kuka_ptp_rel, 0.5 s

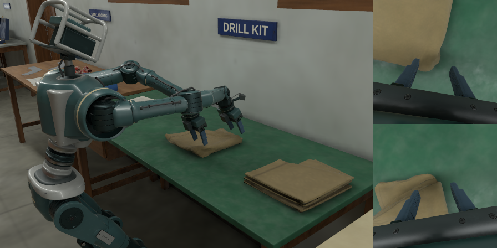R joints 90 16 -104 48 -96 58 -143, 710 -162 879, 45 0 -90, 0 -100 0, 61. L joints 101 -19 -113 60 95 -69 79, 494 -163 883, 30 0 -95, -1 -100 0, 61. Torso joints 339. Base. Camera -416 -1358 1519, 54 77 -35, 81 -59 -4

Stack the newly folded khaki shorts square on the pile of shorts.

R: PTP_REL {A1 -3.93, A2 -2.18, A3 -0.36, A4 -4.53, A5 -0.56, A6 -3.35, A7 -1.36}
R: GRIP(55.4)
L: PTP_REL {A1 -5.98, A2 -0.66, A3 -0.39, A4 -3.11, A5 -4.93, A6 1.16, A7 -0.36}
L: GRIP(54.9)
